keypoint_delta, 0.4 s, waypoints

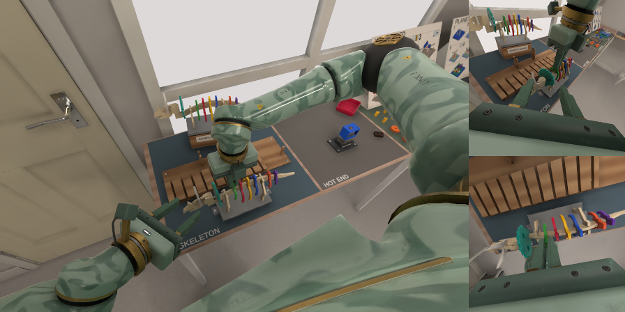R -4 498 302, 0 100 0, 92 0 39, 5. L -111 447 195, 47 45 76, 85 0 -52, 50. Base. Head -28 52. Camera 642, 0 79 62, 100 0 0

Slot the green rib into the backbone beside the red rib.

R500519501504500501495500497 L500500500 B500500500
